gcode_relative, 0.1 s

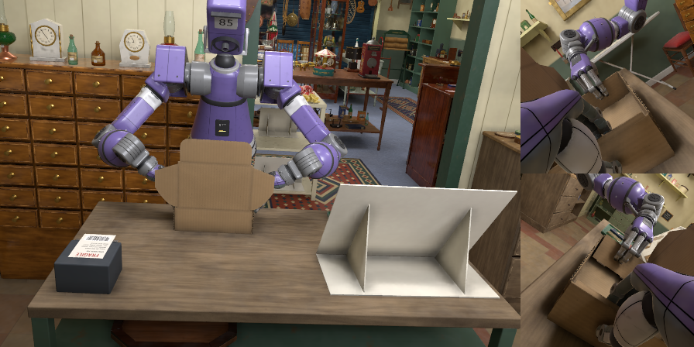R 455 -119 47, 2 19 -98, 6 98 19, 5, tips 16 40 123, 24 59 125, 6 60 124, -10 43 56. L 460 100 54, 0 -30 -96, -2 96 -30, 24, tips 16 -29 124, 23 -67 125, 6 -68 124, -10 -40 63. Base. Camera 1776 22 630, -94 7 -33, 5 100 7

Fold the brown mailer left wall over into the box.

T1 G91 G1 X0.0 Y0.0 Z0.0 A0.0 B0.0 C0.0 S0.0
T2 G91 G1 X0.0 Y0.0 Z-1.7 A1.5 B0.0 C0.0 S6.8
T2 M100 (thumb) 0.0 -2.2 -0.5
T2 M100 (index) 0.3 1.6 0.4
T2 M100 (middle) 0.0 1.1 0.1
